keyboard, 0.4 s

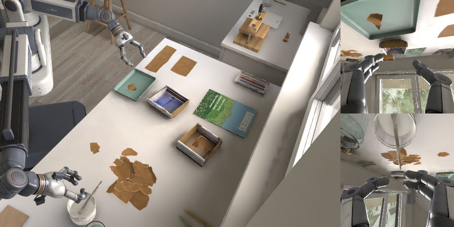R -180 967 493, 64 68 36, -58 11 81, 30, tips 0 -24 129, 12 23 130, -12 23 131. L -45 996 1207, 64 57 -52, 67 -9 73, 68, tips 0 42 146, 12 -38 147, -12 -49 147. Camera 1881, 9 75 65, 99 -12 0

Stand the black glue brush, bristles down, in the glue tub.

R> a2 r4 s1
